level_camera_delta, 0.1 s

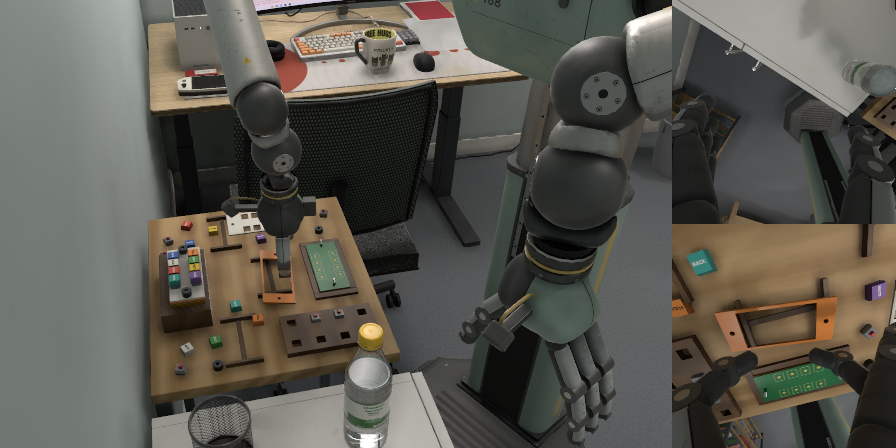R -85 757 906, 1 99 10, -8 -10 99, 48, tips 0 -34 136, 23 98 134, 0 31 137, -23 101 130. L 200 534 458, 0 100 0, -65 0 76, 126, tips 0 76 145, 23 -74 147, 0 -74 147, -23 -74 147. Camera 1629, 0 60 80, 100 -1 0

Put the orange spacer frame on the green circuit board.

R496501499501450499509t500496500i500503497m500505500r500502498 L500500500500500500500
